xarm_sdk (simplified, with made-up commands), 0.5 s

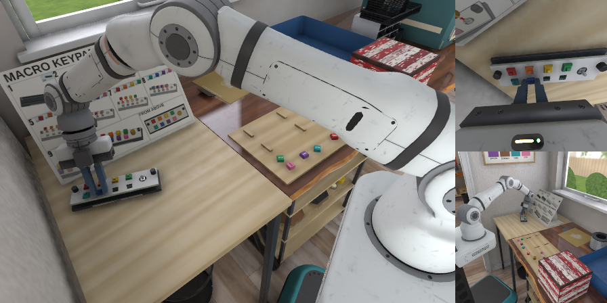R 703 151 41, -27 28 -92, -71 -71 -1, 14. Base. Camera 202 366 577, 37 -61 -70, -87 -49 -4
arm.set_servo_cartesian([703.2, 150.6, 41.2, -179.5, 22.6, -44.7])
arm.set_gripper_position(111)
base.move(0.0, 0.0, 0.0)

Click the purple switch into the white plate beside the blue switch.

arm.set_servo_cartesian([703.4, 150.7, 43.1, -179.4, 22.5, -44.7])
arm.set_gripper_position(227)
base.move(0.1, 0.0, 0.0)
